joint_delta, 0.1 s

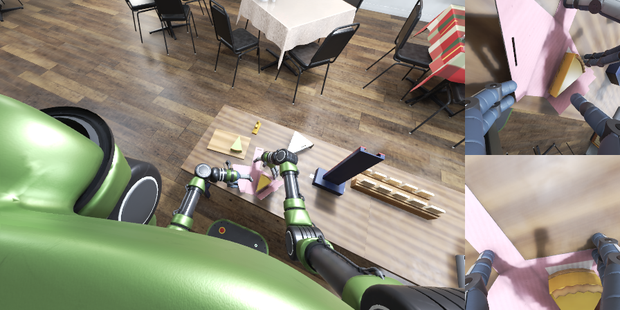R joints -20 11 74 35 -61 119, 520 -3 755, 0 0 -100, -33 -94 0, 126, tips 0 -75 145, 12 74 147, -12 75 146. L joints 8 -23 104 77 -70 85, 375 84 814, 25 -51 -82, 36 -74 57, 74, tips 0 47 145, 12 -42 146, -12 -46 147. Torso joints 668. Base. Camera 89 25 1655, 43 18 -88, 38 -93 0

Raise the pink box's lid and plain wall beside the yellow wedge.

R500499491504506494492t500501500i500499501m500492503 L547541451514356459496t500500500i500508500m500500500 B500500500
